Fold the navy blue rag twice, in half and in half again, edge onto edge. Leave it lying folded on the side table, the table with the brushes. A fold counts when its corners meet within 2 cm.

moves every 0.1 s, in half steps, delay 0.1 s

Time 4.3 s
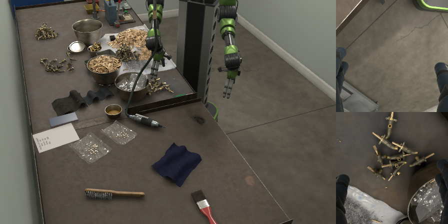C539 R488785694500600500461500408126t500425646i512574647m488574647e481702759 L590785651500600500539500592126t500575645i512426647m488426647e583702717

R500500502 L500498502
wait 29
R490494522494500501500t500507500i500493500m500493500 L492500489496498503500t500492500i500508500m500508500
R479486544486500502500t500512500i500488500m500488500 L481500475493494505500t500488500i500512500m500512500
R468472575476502504500t500511500i500489500m500489500 L470498455485490509500t500489500i500511500m500511500
R461458592470502505500t500510499i500490499m500490499 L460494444482488511500t500489500i500511500m500511500
R445444591467504506500t500511500i500489500m500489500 L452492433478484516500t500489500i500511500m500511500
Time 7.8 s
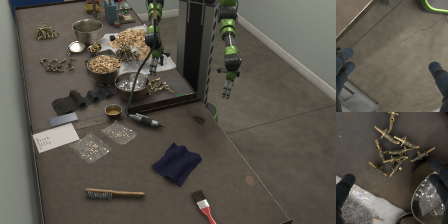C539 R485783699499600493461493408110t500436646i512563647m488563647e481705771 L588786647497600496536504593110t500564646i512437647m488437647e583702715

R429434569467506508500t500511500i500489500m500489500 L446490426479480518500t500489500i500511500m500511500
R407436526471510509500t500512500i500488500m500488500 L443488421479478518500t500489500i500511500m500511500
R393444490475512510500t500511500i500489500m500489500 L441486417479478518500t500489500i500511500m500511500
R381452470480514512500t500511500i500489500m500489500 L441482417479476520500t500498500i500502500m500502500
R377454471482514513500t500511500i500488500m500488500 L441480419481476520500t500488499i500509500m500509500
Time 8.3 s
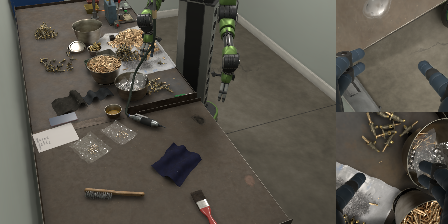C539 R468770710493595471457471415076t500453646i512546647m488546647e483706795 L576783630487597480521523595077t500547646i512454647m488454647e581698706

R375452481482516515500t500512500i500488500m500488500 L444474424483474521500t500500499i500501500m500501500
R374452489485514517500t500507499i500495499m500495499 L445472428483474521500t500488498i500510499m500510499
R377460479485514517500t500502500i500498500m500498500 L446468432485474521500t500501500i500501500m500501500
R383470459483512517500t500506499i500495499m500495499 L446466434487472520500
R395486431480508516500t500516496i500488498m500488498 L446464434490472522500
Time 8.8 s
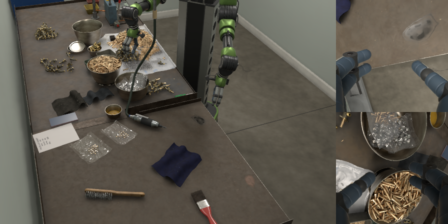C539 R441760705480590460452456424050t500466645i512533646m488533646e483706791 L563778612479591464498536593059t500538645i512462647m488462647e580694698

R405496411480506516500t500504500i500497500m500497500 L448464434490472522500
R411498400480504514500t500496501i500503501m500503501 L450464436492472522500
R415494399480504514500t500492502i500505501m500505501 L451462440492472522500
R416488401480504514500 L454458443494472521500
R416484401478504516500 L454456447494472523500
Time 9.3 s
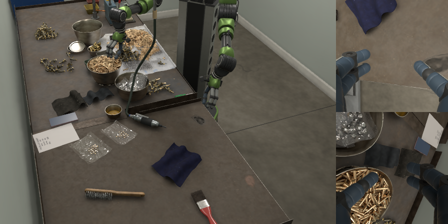C539 R419759686469580449454441434043t500470645i512530646m488530646e474705776 L551771597474584453472540587065t500542645i512460647m488460647e578689690

R414478403478504516500 L457456449496472523500
R412474406478504516500 L457456451498472523500
R411468408480502516500 L459454450500472522500
R409462408480502516500 L459454452500472522500
R410456412480504516500 L460454454502472524500
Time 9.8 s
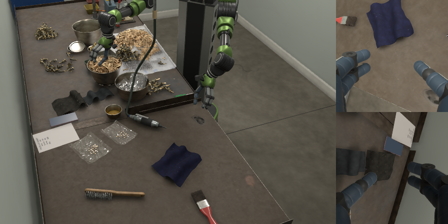C539 R400754664459568439460426445046t500468645i512531646m488531646e464701761 L541761585471579445447535577065t500542645i512460647m488460647e576684684

R410450416478504516500 L462454458502472524500
R411446420478504516500 L465452459504472524500
R412440424478502516500 L467454463504472524500
R414436428480502516500 L468456465504474522500
R420436435482502515500 L471460471503478520500
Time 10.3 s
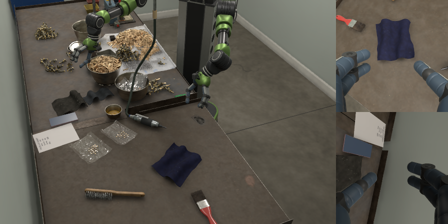C539 R379743645450552431468415458046t500468645i512531646m488531646e452692746 L533752574471575441427522564065t500542645i512460647m488460647e574679678

R434442447484502513500 L475466476503482516500
R449454462488502510500 L483474483504486513500
R470470479493502507500 L490482492
L498490498501496504500
hold
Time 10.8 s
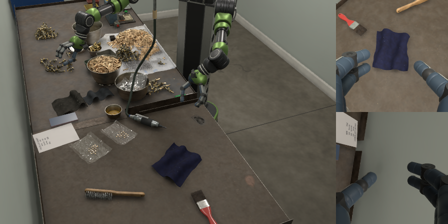C539 R365732633445540427476408468046t500468645i512531646m488531646e444683738 L527745568470573439417511554065t500542645i512460647m488460647e572675675

hold
hold
hold
hold
L501494506
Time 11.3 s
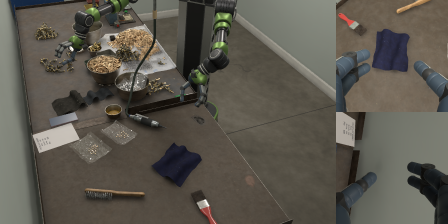C539 R365731633444539427477408468046t500468645i512531646m488531646e444683737 L527745568470573439416511554065t500542645i512460647m488460647e572676675

R503496504 L501494508
R503496506
hold
hold
hold
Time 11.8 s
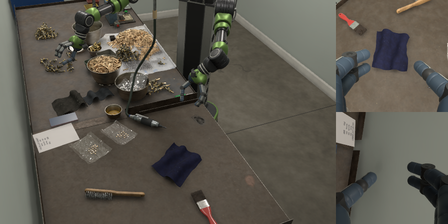C539 R365731633444539427477408468046t500468645i512531646m488531646e444683738 L527745569470573439416511554065t500542645i512460647m488460647e572677676

hold
hold
hold
hold
L503496504
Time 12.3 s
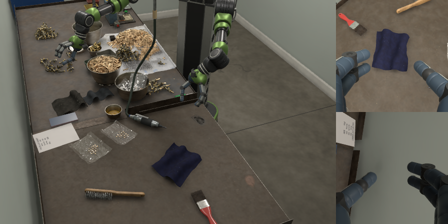C539 R365731633444539427477408468046t500468645i512531646m488531646e444683738 L527745569470573439416511554065t500542645i512460647m488460647e572677676

Re497502494 Le499502496
R500496502
Re497510496 L501496504e500514500
Re497512496 Le500516500
Re497518496 Le498522502
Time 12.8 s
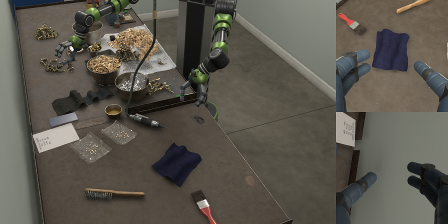C539 R365731633444539427477408468046t500468645i512531646m488531646e444684738 L527745569470573439416511554065t500542645i512460647m488460647e572678676

Re497520496 Le500524502
Re497522496 Le500526502
Re497526496 Le500530500
Re497528496 Le500532500
Re497530496 Le500534500
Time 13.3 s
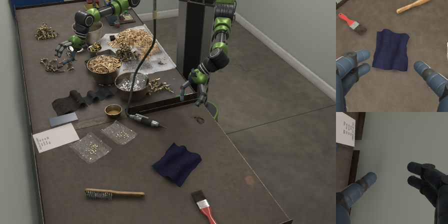C539 R365731633444539427477408468046t500468645i512531646m488531646e444690738 L527744569470573439416511554065t500542645i512460647m488460647e572685678

Re497532496 Le500536500
Re497534494 Le500538500
Re497536494 Le500540498
Re495536495 Le500542498
Re495538493 Le499542496
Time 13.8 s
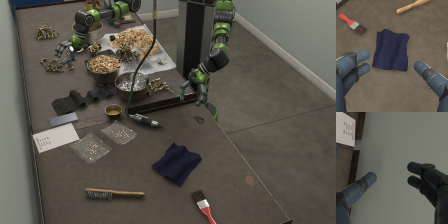C539 R365731633444539427477408468046t500468645i512531646m488531646e444698738 L527744569470573439416511554065t500542645i512460647m488460647e572695679

Re495540493 Le499544496
Re494540491 Le499544494
Re494540491 L500496502e499544492
Re492540491 Le499544492
Re492540489 Le498544490
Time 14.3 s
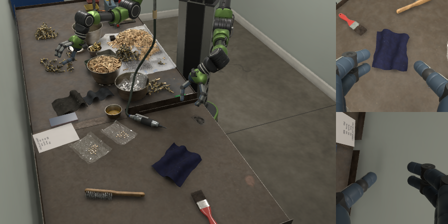C539 R365731633444539427477408468046t500468645i512531646m488531646e443708737 L527744569470573439416511554065t500542645i512460647m488460647e573706679

Re492540489 Le498544490
Re492540487 Le498542490
Re492538487 Le498542488
Re492538487 Le498540488
Re490536488 Le498538486
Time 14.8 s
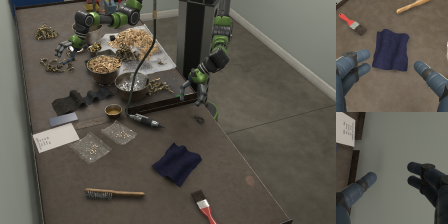C539 R365731633444539427477408469046t500468645i512531646m488531646e442717735 L527744569470573439416511554065t500542645i512460647m488460647e572716678

Re490534488 Le498538486
Re489534486 Le498536486
Re489534486 Le498536486
Re489534486 Le497536484
Re489532486 Le497536484
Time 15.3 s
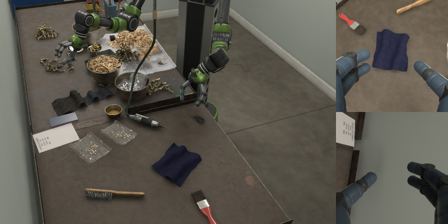C539 R365731633444539427477408468046t500468645i512531646m488531646e440726732 L527744569470573439416511554065t500542645i512460647m488460647e572726676

Re489532484 Le497534484
Re489530484 Le497534484
Re489530484 Le497532482
Re489530484 Le497532482
Re489530484 Le497532482
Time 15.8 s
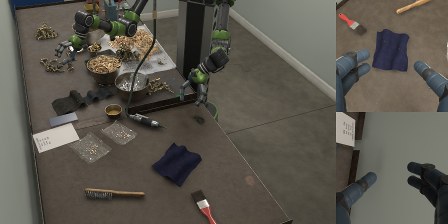C539 R365731633444539427477408468046t500468645i512531646m488531646e438733730 L527744569470573439416511554065t500542645i512460647m488460647e572734673

Re489528484 Le497532482
Re489528484 Le497530482
Re489526484 Le497528482
Re489526484 Le497528482
Re489524486 L500498502e497526482
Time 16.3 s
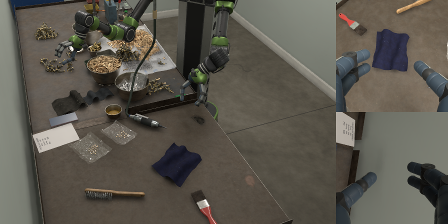C539 R365731633444539427477408468046t500468645i512531646m488531646e435740726 L527744569470573439416511554065t500542645i512460647m488460647e571742670

Re489520486 Le497522484
Re492516487 Le498518486
Re492514489 Le498516488
Re494514491 L502500502e498514488
Re494512491 Le498512490
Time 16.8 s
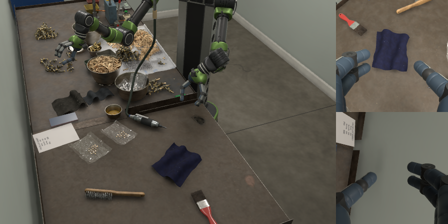C539 R365731633444539427477408468046t500468645i512531646m488531646e433745724 L527744569470573439416511554065t500542645i512460647m488460647e570747666

R502500502e495510493 Le498510490
Re495510493 Le499510492
hold
Re497506494 Le497506494
hold
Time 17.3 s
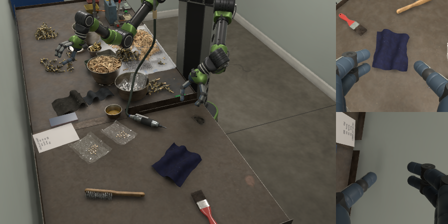C539 R365731633444539427477408469046t500468645i512531646m488531646e432748722 L527744569470573439416511554065t500542645i512460647m488460647e570750665

hold
Re498502498 L500500502e497502496
R501500504
hold
hold
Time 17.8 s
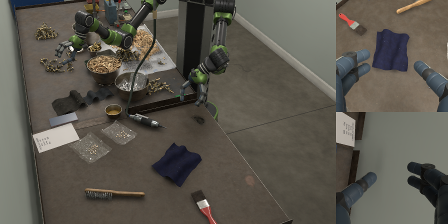C539 R365731633444539427477408468046t500468645i512531646m488531646e432749721 L527745569470573439416511554065t500542645i512460647m488460647e570751664

hold
L502518498498500500500
L503542491496502501500
L503572481496502503500
L503592473494504503500
L505608469492504503500
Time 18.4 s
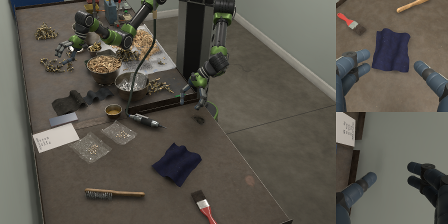C539 R365731633444539427477408468046t500468645i512531646m488531646e432749721 L527751567469572438417511554065t500542645i512460647m488460647e571753665

L504616467492504503500
L504618467492504503500
L502620467492504503500
L501618471494504503500
L498610476496502503500
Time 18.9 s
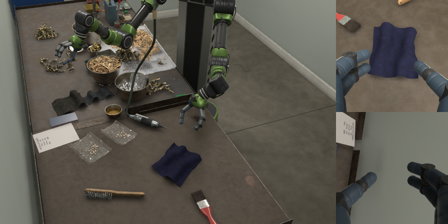C539 R365731633444539427477408468046t500468645i512531646m488531646e432749721 L528776559465568436418512556065t500542645i512460647m488460647e573758668

L495590481
L494568487
L495540495
hold
hold
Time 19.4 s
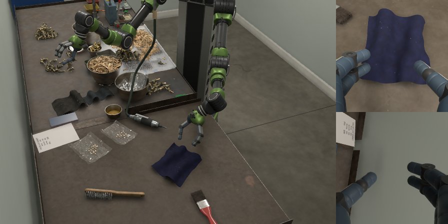C539 R365731633444539427477408468046t500468645i512531646m488531646e432749721 L527795554464567435419511557065t500542645i512460647m488460647e573756667

hold
hold
L500502502
L498508500
L498510500
L498512500
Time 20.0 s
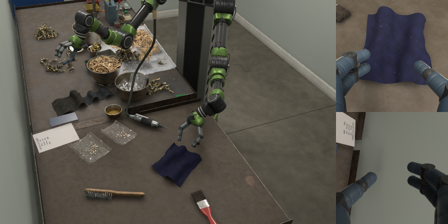C539 R365731633444539427477408468046t500468645i512531646m488531646e432749721 L526797554464567435419511557065t500542645i512460647m488460647e573755667

L500510500
L500510500
L500510500
L498512500
L498512502
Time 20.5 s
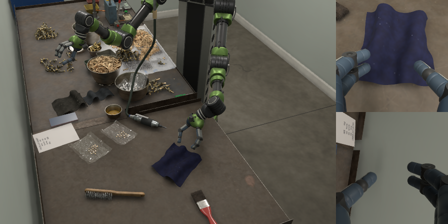C539 R365731633444539427477408468046t500468645i512531646m488531646e432749721 L526800553464567435419511557065t500542645i512460647m488460647e572754666

L498512502
L500512502
L500512502
L500510502
L500510502
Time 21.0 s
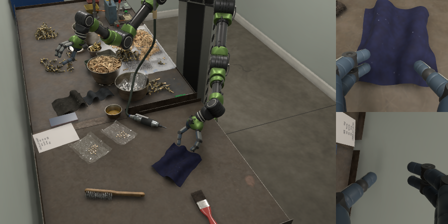C539 R365731633444539427477408468046t500468645i512531646m488531646e432749721 L526803553464567435419511557065t500542645i512460647m488460647e572753665

L500510502
L501512504
L501512504
L501512504
L501512504
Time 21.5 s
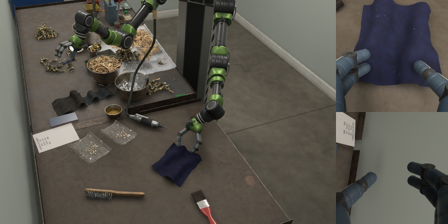C539 R365731633444539427477408468046t500468645i512531646m488531646e432749721 L526806553464567435419511557065t500542645i512460647m488460647e572752664

L501512504
L501510504
L501510506
L501510506
L503510506
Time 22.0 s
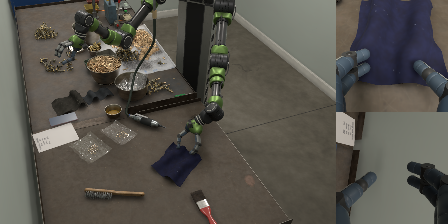C539 R365731633444539427477408468046t500468645i512531646m488531646e432749721 L526809553464567435419511557065t500542645i512460647m488460647e572750663

hold
L503502506
hold
hold
hold
L501500504
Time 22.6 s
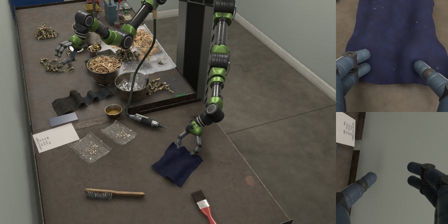C539 R365731633444539427477408468046t500468645i512531646m488531646e432749721 L526811553464567435419511557065t500542645i512460647m488460647e572749662

L499504504
L499508504
L501508504
L501510506498500500500e496456478
L501506508e497458480
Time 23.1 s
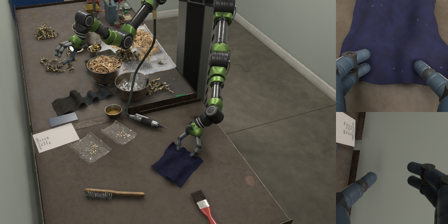C539 R365731633444539427477408468046t500468645i512531646m488531646e432749721 L525813552464567435419511557065t500542645i512460647m488460647e571745660

L502504510e498474488
hold
hold
L501498508
Le499510504
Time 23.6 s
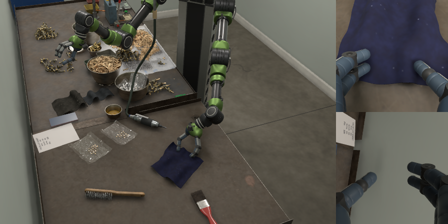C539 R365731633444539427477408468046t500468645i512531646m488531646e432749721 L525813552464566434418511557065t500542645i512460647m488459647e571739657

hold
hold
hold
hold
L504500510
L504502510t500501501
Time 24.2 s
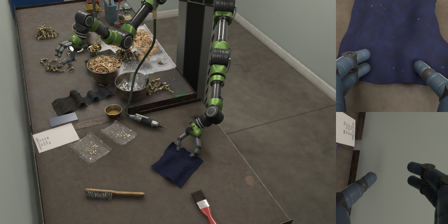C539 R365731633444539427477408468046t500468645i512531646m488531646e432749721 L525813552464566435419511557065t500542645i512460647m488459647e571740658

hold
hold
hold
L501502508t500501500e498508502
Le500524510
Le501542516
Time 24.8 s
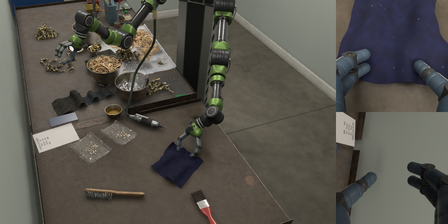C539 R365731633444539427477408469046t500468645i512531646m488531646e432749721 L526813552463566435419511557065t500542646i512460647m488459647e571741658

R500496502e497502494 Le501550518
Re497504492 Le501550516
Re495504493 L501500508e500546514
R502498502e497506492 Le500540510
Re497506492 Lt500501500e499534508
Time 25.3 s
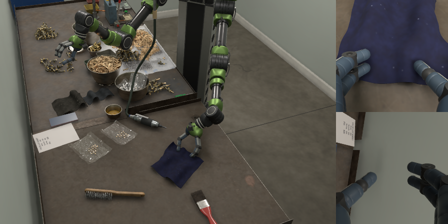C539 R365731633444539427477408469046t500468645i512531646m488531646e431750721 L526813553463566435419511557065t500542646i512460647m488459647e572751662

Re497506492 L501502506e499526504
L501502506t500501499e498518502
R500498502 Le498510498
hold
hold
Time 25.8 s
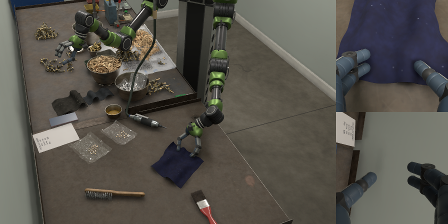C539 R365731633444539427477408469046t500468645i512531646m488531646e430751720 L526813553464566435419511557065t500542645i512460647m488459647e572758664

hold
hold
L509500517502500498500
L518500535506496497500t500501501
L532500553509494494500
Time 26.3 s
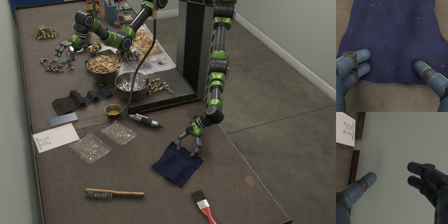C539 R365731633444539427477408468046t500468645i512531646m488531646e430751720 L526813554464567435419512557066t500542645i512460647m488459647e572759664

L540500568511492494500
L544498576513490494500
L546498577513490494500
L546496577513490494500
L546494577513490494500t500499500
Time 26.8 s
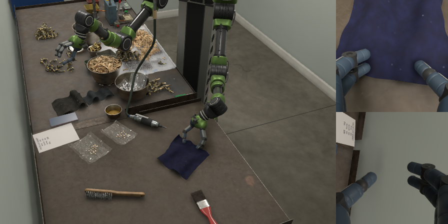C539 R365731633444539427477408468046t500468645i512531646m488531646e430751720 L535813568471574439415510552067t500543646i512460647m488459647e575776678

L544494576513490494500
L546496575513490494500
L546498575513490494500
L546500577513490494500
L544498576513490494500
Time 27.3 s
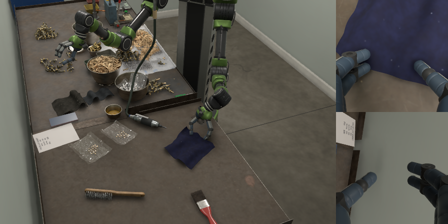C539 R365731633444539427477408468046t500468645i512531646m488531646e430751720 L545813585479580444412509547066t500542646i512460647m488459647e578786690

L544496576513488496500
L543498574513488496500
L546500575513490496500
L543502570511492494500
L537504561511492494500
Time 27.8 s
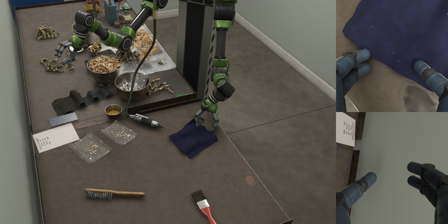C539 R365731633444539427477408468046t500468645i512531646m488531646e430751720 L555813601486586451409508540066t500542646i512460647m488459647e581793702

L526504542
L512502522
hold
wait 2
R502492502 L500494502
R502476502e500478498 L500480502e499480496
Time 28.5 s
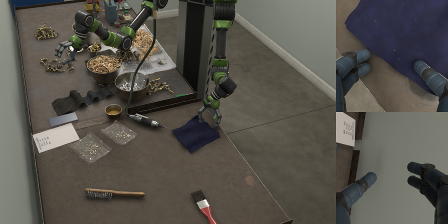C539 R365731633444539427477408468046t500468645i512531646m488531646e430751720 L559813608490588454408509538065t500542646i512460647m488459647e582795707

R502458502e500460498 L500460500e499462496
R501442504e500446498 L500444500500500500500e499448494
R501440504e500444498 L500440502e499446494
R501448504e500448498 L500448502e499448496
R500464502e502458502 L500464502e500454500
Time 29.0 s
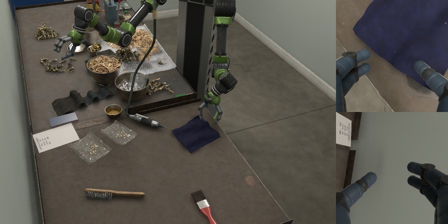C539 R365723633444539427477408469046t500468645i512531646m488531646e430743719 L559805608490588454408509538066t500542646i512460647m488459647e582788707

hold
hold
hold
hold
hold
